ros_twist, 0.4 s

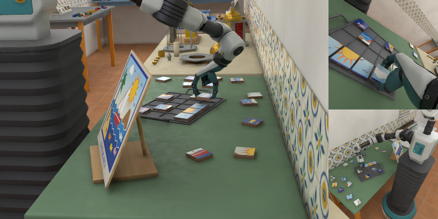R 238 -579 846, 0 0 -100, 37 93 0, 51, tips 15 13 124, 24 80 125, 6 80 126, -11 43 56, -22 42 51. Base. Camera -1463 -689 1341, 94 15 -31, 15 -99 -4

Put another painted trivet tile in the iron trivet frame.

twist: {linear: {x: 0.005, y: 0.002, z: 0.001}, angular: {x: 0.00, y: 0.00, z: 0.00}}
gripper: {position: 0.036}
thumb: {thumb_x: 0.000, thumb_y: 0.000, thumb_z: 0.000}
index: {index_x: 0.000, index_y: 0.000, index_z: 0.000}
middle: {middle_x: 0.000, middle_y: 0.000, middle_z: 0.000}
ring: {ring_x: 0.000, ring_y: 0.000, ring_z: 0.000}
little: {little_x: 0.000, little_y: 0.000, little_z: 0.000}
cmd_vel: {linear: {x: 0.000, y: 0.000}, angular: {z: 0.000}}
